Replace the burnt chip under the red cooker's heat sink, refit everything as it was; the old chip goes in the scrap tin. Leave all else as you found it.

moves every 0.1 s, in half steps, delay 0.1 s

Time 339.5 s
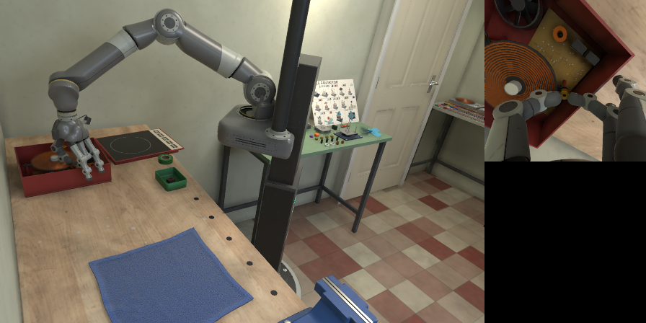C527 R371664530501600500593499464010t500481658i530595677m500514660r470594676e442546577

hold
hold
R500500500500518500500
R500500500500538500500
R500502500500558500500
R500502500500574500500
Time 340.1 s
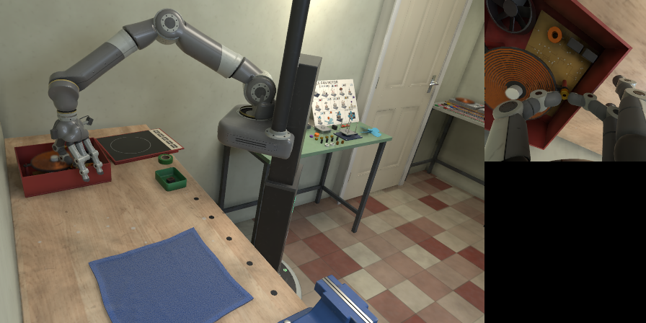C527 R370664530501600500589499455010t500481658i530595677m500514660r470594676e442545576

R500502500500584500500
R500502500500586500500
R500502500500580500500
R500502500500572500500
R500502500500556500500
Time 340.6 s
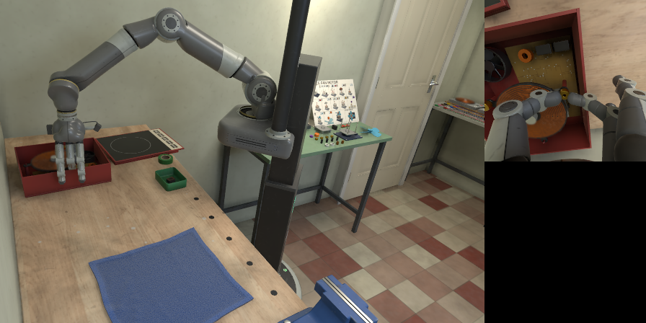C527 R370664530501600499529499404010t500481658i530595677m500514660r470594676e444544572

R500502500501538498500
R502502501501518498500
hold
R502500501500500500500
hold
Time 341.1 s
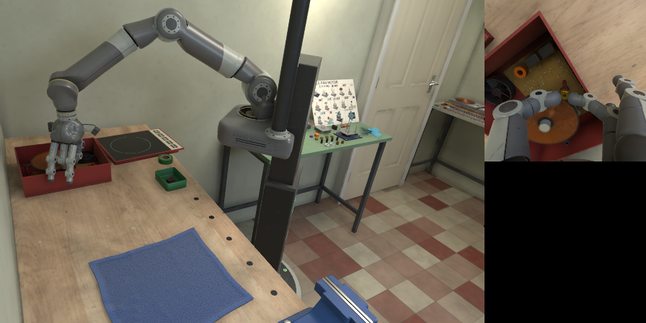C527 R370664530501600499498499400010t500481658i530595677m500514660r470594676e444543569

Rt500505497m500493497
Rt500502499m500498499
Rt500499500m500501500
Rt500498500m500502500
Rt500496500m500504500
Rt500495500m500505500
Rt500495500i500515492m500508500r500514493
Ri500522487m500506500r500520489
Ri500522486r500517490
